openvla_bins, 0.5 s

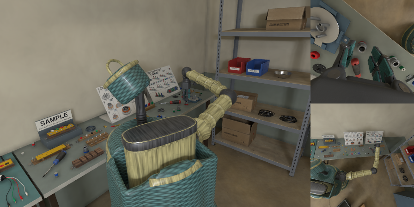R 277 -54 1797, 5 92 38, -45 36 -82, 48. Base. Camera 735, -6 -92 -39

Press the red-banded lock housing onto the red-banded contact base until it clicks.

128 131 131 128 128 128 108 128 128 128
